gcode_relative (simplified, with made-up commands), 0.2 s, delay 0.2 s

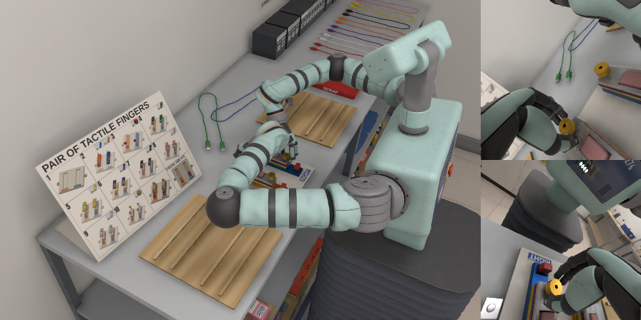R 389 -49 919, 0 0 -100, -86 50 0, 26, tips 12 20 104, 17 58 105, 3 59 105. L 472 56 918, 0 0 -100, -97 25 0, 25, tips 13 -20 104, 17 -59 105, 3 -58 105. Base. Camera 11 926 1847, 36 -64 -68, -87 -50 1

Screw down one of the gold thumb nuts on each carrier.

T1 G91 G1 X0.0 Y0.0 Z0.0 A0.0 B0.0 C-0.2 S17.3
T1 M100 (thumb) -0.2 4.6 0.0
T1 M100 (index) 0.0 -4.5 0.0
T1 M100 (middle) 0.0 -4.7 0.1
T2 G91 G1 X0.0 Y-0.3 Z0.3 A-0.3 B0.5 C-0.7 S17.0
T2 M100 (thumb) -0.2 -4.9 -0.1
T2 M100 (index) 0.0 3.4 0.0
T2 M100 (middle) 0.0 5.1 0.0
